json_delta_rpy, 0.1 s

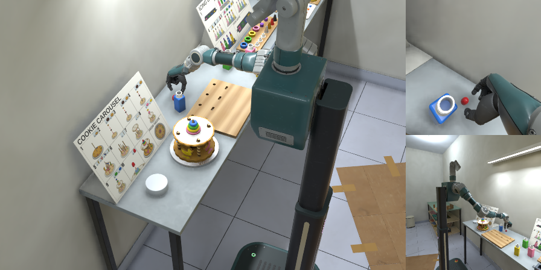R 615 -399 55, 1 13 -99, 100 -5 0, 22, tips 15 21 125, 15 72 125, 7 43 74, -10 40 66, -22 39 60. Base. Camera -202 1114 1530, 29 -63 -72, -92 -40 -2

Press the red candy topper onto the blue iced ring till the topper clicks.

{"arm": {"position": {"x": 1.4, "y": 0.9, "z": -1.8}}}
